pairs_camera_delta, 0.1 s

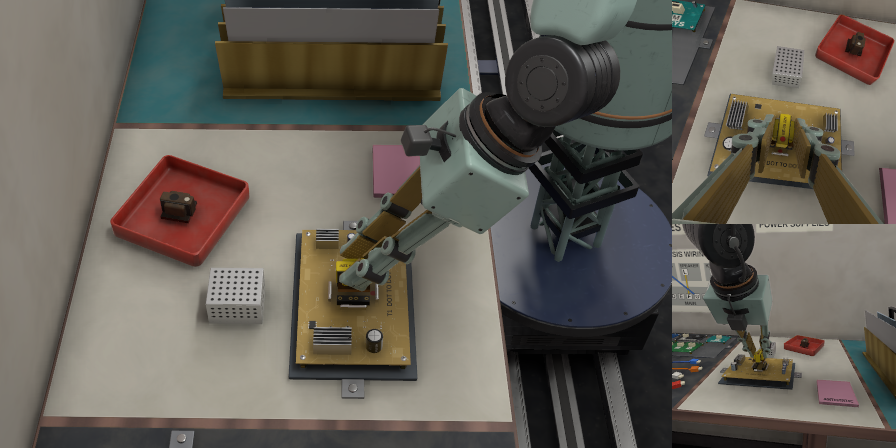R 31 43 1092, -55 54 64, 1 -76 65, 28. Base. Camera 941, 0 -66 -75

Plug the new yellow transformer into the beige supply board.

position x=+0 y=+1 z=+1 rotation rx=-0.1 ry=+0.1 rz=-0.2 grip=-12 | base forward=+0 left=+0 turn_left=+0.0
